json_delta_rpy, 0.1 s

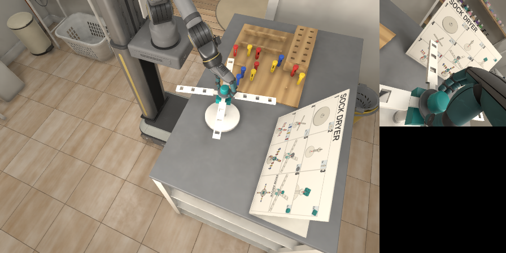R 452 -265 1043, -2 -1 -100, 94 -33 -2, 43, tips 12 12 104, 18 67 105, 3 68 105. Base. Camera 595 -787 1717, -26 43 -87, 91 40 -7

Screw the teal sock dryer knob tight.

{"arm": {"position": {"x": 0.4, "y": 0.0, "z": 0.1}, "rotation": {"roll": 0.0, "pitch": 0.1, "yaw": 11.2}, "grip": 0.42, "thumb": {"thumb_x": 0.0, "thumb_y": 2.6, "thumb_z": 0.0}, "index": {"index_x": 0.0, "index_y": -2.4, "index_z": 0.0}, "middle": {"middle_x": 0.0, "middle_y": -2.4, "middle_z": 0.0}}}
